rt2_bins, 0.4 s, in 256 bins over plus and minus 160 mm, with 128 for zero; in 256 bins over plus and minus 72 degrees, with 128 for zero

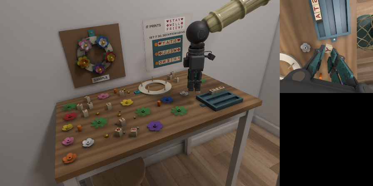R 618 -173 874, 0 1 -100, -80 61 0, 19. Base. Camera 123 391 1235, 77 -44 -46, -53 -84 -9

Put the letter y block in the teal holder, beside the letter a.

0 123 80 123 128 128 165 230 128 128 128
